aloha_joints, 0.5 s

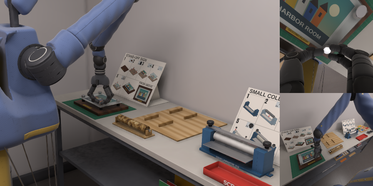R joints 125 1 -130 117 -41 15 -100, 589 98 61, 0 0 -100, 51 -86 0, 12, tips 0 -18 159, 15 17 161, -15 16 161. Torso joints 694. Camera -678 -1639 766, 64 71 -29, 74 -67 1
[2.176, 0.016, -2.270, 2.050, -0.720, 0.267, -1.750, 0.08, 0.000, -0.018, 0.159, 0.015, 0.017, 0.161, -0.015, 0.016, 0.161, 0.694]

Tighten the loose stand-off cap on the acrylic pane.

[2.096, 0.077, -2.174, 2.042, -0.854, 0.236, -0.793, 0.00, 0.000, -0.005, 0.151, 0.015, 0.004, 0.155, -0.015, 0.003, 0.154, 0.694]
